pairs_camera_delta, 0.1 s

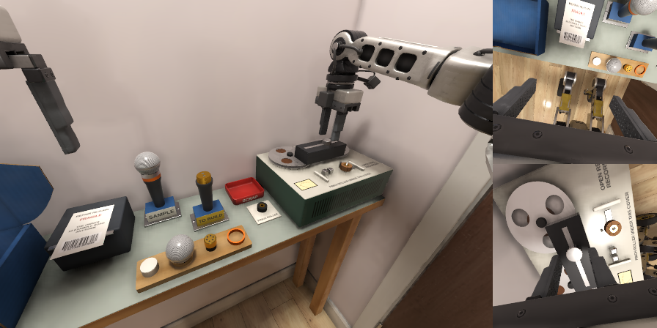R 233 -86 533, 0 87 50, 31 47 -83, 41. L -255 -14 191, 0 87 50, 92 -20 34, 110. Base. Camera 1133, 0 -87 -50

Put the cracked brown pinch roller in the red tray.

R: position x=+6 y=-2 z=-15 rotation rx=+0.0 ry=+12.1 rz=+7.0 | L: position x=+0 y=+0 z=+0 | base forward=+0 left=+0 turn_left=+0.0
